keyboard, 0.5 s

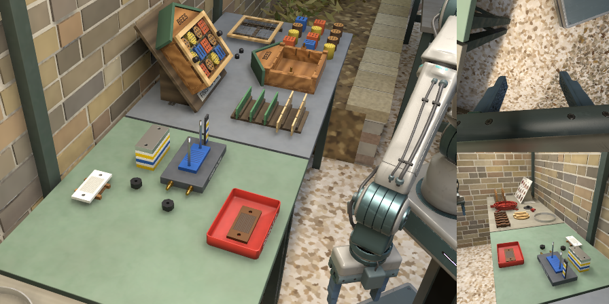R 267 755 582, 0 100 1, 98 0 20, 75. Base. Camera 944, 3 60 80, 100 -5 0

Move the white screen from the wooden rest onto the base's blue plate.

> a1 w1 B 38 -1 -3.2
